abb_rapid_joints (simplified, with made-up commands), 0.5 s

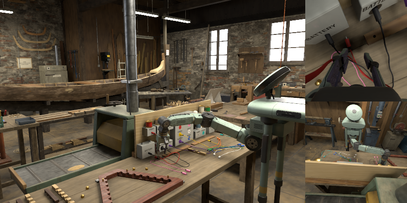R joints -6 108 -95 70 96 -95 101, 734 387 61, 20 -10 -97, -44 -90 0, 45. Torso joints 588. Base. Camera -392 1554 698, 71 -68 -16, -70 -72 -2
MoveAbsJ [-6.3,108.4,-94.9,70.0,96.0,-94.7,101.3], v10, fine, tool0;
g_MoveTo 44.7;
Set_torso [587.9];
Set_base [0.0,0.0,0.0];

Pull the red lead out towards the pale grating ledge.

MoveAbsJ [-4.7,107.8,-93.6,71.5,95.0,-93.1,93.7], v20, fine, tool0;
g_MoveTo 44.8;
Set_base [0.1,0.0,0.0];
